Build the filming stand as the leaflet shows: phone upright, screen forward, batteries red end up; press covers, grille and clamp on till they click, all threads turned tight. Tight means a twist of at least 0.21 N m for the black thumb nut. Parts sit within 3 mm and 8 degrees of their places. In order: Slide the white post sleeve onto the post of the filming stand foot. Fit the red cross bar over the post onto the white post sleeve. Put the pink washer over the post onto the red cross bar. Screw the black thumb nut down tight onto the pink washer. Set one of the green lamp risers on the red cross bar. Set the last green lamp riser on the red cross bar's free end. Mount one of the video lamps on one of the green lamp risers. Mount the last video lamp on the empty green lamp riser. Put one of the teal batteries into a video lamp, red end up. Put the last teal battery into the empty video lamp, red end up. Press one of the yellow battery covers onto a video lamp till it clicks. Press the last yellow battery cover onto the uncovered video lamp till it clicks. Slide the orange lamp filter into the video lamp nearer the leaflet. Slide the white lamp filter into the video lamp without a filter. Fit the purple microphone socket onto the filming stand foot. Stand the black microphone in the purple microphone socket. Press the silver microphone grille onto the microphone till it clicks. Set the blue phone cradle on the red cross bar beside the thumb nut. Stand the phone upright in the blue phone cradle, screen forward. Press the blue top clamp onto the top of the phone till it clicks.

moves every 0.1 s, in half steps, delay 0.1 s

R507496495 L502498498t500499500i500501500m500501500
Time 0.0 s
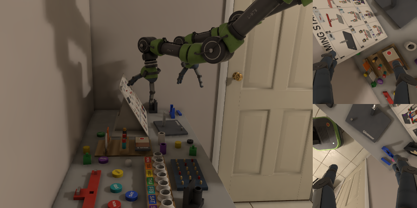C516 R549579643500600500421500561126t500425646i512574647m488574647e605493612 L481579580462588529569548446126t500575645i512426647m488426647e559520520

L511502496t500491500i500509500m500509500
L526506490500498500500t500488500i500512500m500512500
L547516483500492498500t500489500i500511500m500511500
L565522476503484496500t500489500i500511500m500511500
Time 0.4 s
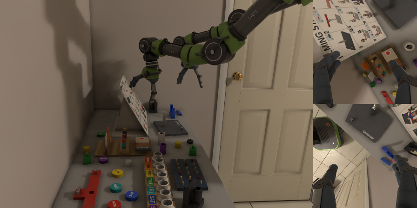C516 R549579643500600500421500561126t500425646i512574647m488574647e604491612 L483580579462588529570548447112t500565646i512436647m488436647e560521519

L586532467504468490500t500489500i500511500m500511500
L604538460507448485500t500489500i500511500m500511500
L616544458507426479500t500489500i500511500m500511500
L623548455510408475500t500489500i500511500m500511500
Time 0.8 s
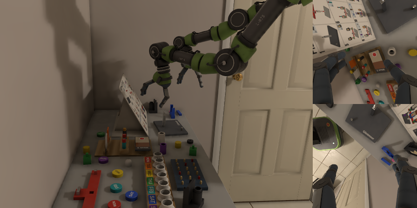C516 R549579643500600500421500561126t500425646i512574647m488574647e604490612 L498586573462590523583544466086t500552646i512449647m488449647e570530513

Re506508499 L621548455511396471500t500489500i500511500m500511500
L619546456513390470500t500489500i500511500m500511500
L614544458513390468500t500493500i500506500m500506500
L612544457513390468500t500488498i500509499m500509499
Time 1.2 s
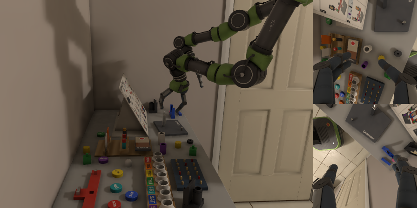C516 R549579643500600500421500561126t500425646i512574647m488574647e604492612 L519594566468594507592530525060t500539646i512462647m488462647e585539502

L612544457513390468500t500496500i500504500m500504500
L617546454511390467500t500489498i500509499m500509499
L621548453511396469500t500476493i500520496m500520496
L623548453510408473500t500502500i500501500m500501500
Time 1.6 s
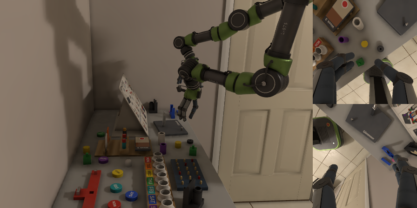C516 R549579643500600500421500561126t500425646i512574647m488574647e604491612 L540602558486599498560510580041t500529645i512470646m488470646e600544489

R507496497 L615544456509428479500i500494501m500494501
L600538459506450487500i500490502m500490502
L578530468503470492500
L561524475503484496500
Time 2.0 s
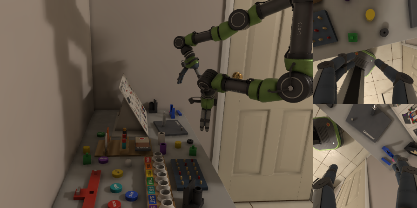C516 R549579643500600500421500561126t500425646i512574647m488574647e604491612 L559610550499600499522501597046t500532645i512469647m488469647e616544474

L539516484
hold
L509502497
hold
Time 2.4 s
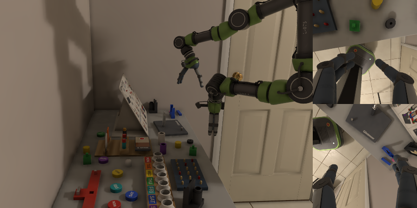C516 R549579643500600500421500561126t500425646i512574647m488574647e604491612 L565613548500600500518500598047t500533645i512468647m488468647e621543468

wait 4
L502498498
hold
hold
hold
B503501500
B510502501
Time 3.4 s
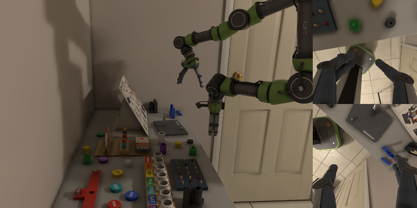C516 R549579643500600500421500561126t500425646i512574647m488574647e604491612 L566613548500600500518500598047t500533645i512468647m488468647e621543468

B519505502
B528507503
B536509504
B542510504
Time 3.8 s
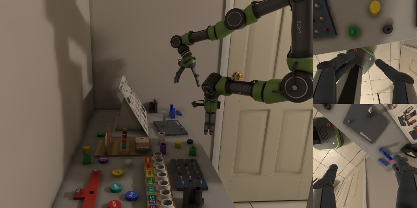C516 R543578645500600500421500561126t500425646i512574647m488574647e596490615 L559612550499600500518500598047t500533645i512468647m488468647e614543471

B547512505
B550513505
B550513505
B549512505
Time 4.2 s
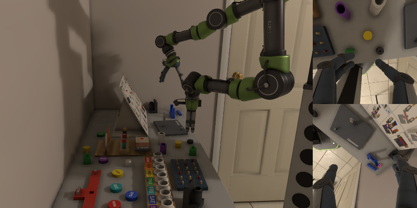C516 R520579652500600500420500560126t500425646i512574647m488574647e576491622 L538613558500600500516500599047t500533645i512468647m488468647e596543479

B547512505
B542511505
B536509504
B529507503
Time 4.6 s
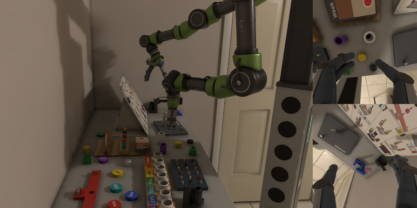C516 R498579659500600500419501558126t500425646i512574647m488574647e554491629 L518613564500600500515500599047t500533645i512468647m488468647e577543486

B521505502
B511503501
hold
hold
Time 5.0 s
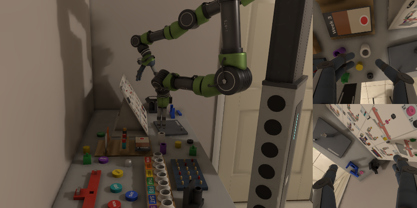C516 R487580662501600500418501558126t500425646i512574647m488574647e545491633 L508613567500600500514500599047t500533645i512468647m488468647e568543489

hold
hold
hold
hold
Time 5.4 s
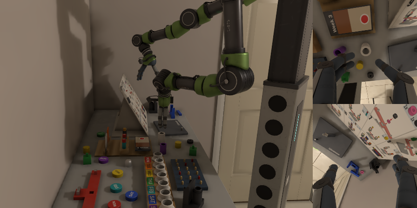C516 R489579661500600500418500558126t500425646i512574647m488574647e545491633 L510613567499600500514500599047t500533645i512468647m488468647e568543489

hold
hold
hold
hold
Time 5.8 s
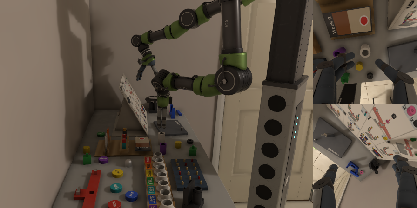C516 R488579661500600500418500558126t500425646i512574647m488574647e545491633 L509613567500600500514500599047t500533645i512468647m488468647e568543489

R507496497
hold
hold
L500502500
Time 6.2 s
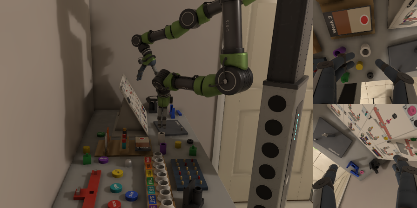C516 R489579661500600500418500558126t500425646i512574647m488574647e545491633 L509613567500600500514500599047t500533645i512468647m488468647e568543489

L498508502
L498516502
L498522502
L500518500
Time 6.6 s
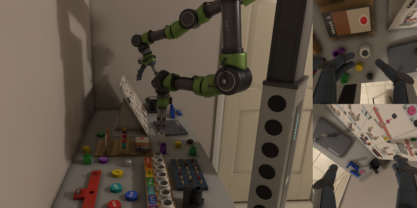C516 R488579661500600500418500558126t500425646i512574647m488574647e545491633 L508614567500600500514500599047t500533645i512468647m488468647e567543490

L500510500
hold
hold
hold
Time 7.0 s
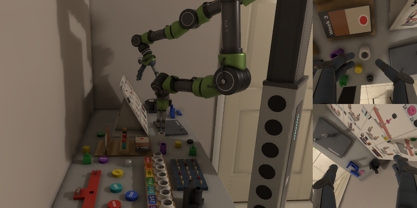C516 R488579661500600500418500558126t500425646i512574647m488574647e545491633 L508617567500600500514500599047t500533645i512468647m488468647e567543491

L500508500
L500518500
L498528500
L500534498
L500538498
